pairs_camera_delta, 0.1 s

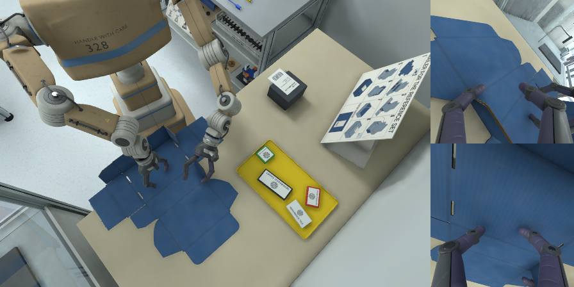R -217 131 1067, 17 53 83, 51 -77 39, 60, tips 0 -39 146, 0 38 147. L -77 131 1028, -39 89 23, -83 -23 -51, 60, tips 0 38 146, 0 -38 146. Base. Camera 1860, -1 -37 -93

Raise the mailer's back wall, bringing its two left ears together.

R: position x=-4 y=+3 z=+10 rotation rx=-0.8 ry=-1.2 rz=+0.4 grip=+10 thumb thumb_x=+0 thumb_y=+0 thumb_z=+0 index index_x=+0 index_y=+9 index_z=+2 | L: position x=-9 y=-19 z=-12 rotation rx=-3.8 ry=+3.0 rz=+2.9 grip=+1 thumb thumb_x=+0 thumb_y=+0 thumb_z=+0 index index_x=+0 index_y=+0 index_z=+0
